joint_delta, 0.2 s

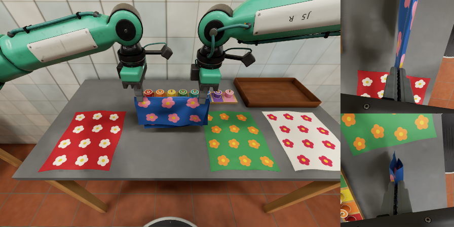R joints 130 30 -115 112 -59 76 -17, 490 -99 214, 0 0 -100, -100 5 0, 3. L joints 101 33 -81 110 104 -101 -13, 501 102 213, 0 0 -100, -100 4 0, 2. Torso joints 521. Base. Head 0 46. Camera 136 2 513, 70 0 -72, 0 -100 0

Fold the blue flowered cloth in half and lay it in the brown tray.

R500500500500500500500497 L500499500500500500500498 B504463500
